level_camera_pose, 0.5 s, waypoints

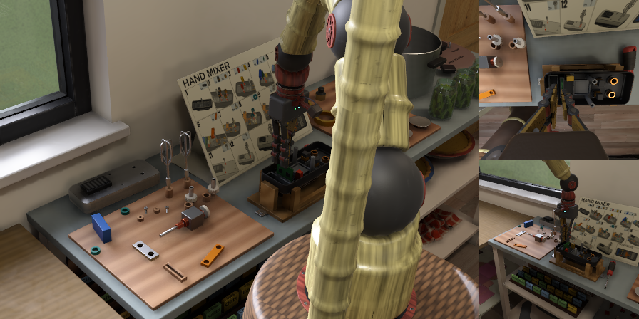R 149 898 1389, 0 100 0, 69 0 72, 9. Base. Camera 1038, 2 55 84, 100 -5 0
R537725597500600500569500572009 B500500500

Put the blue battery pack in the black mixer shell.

R512722587500600500544500590071
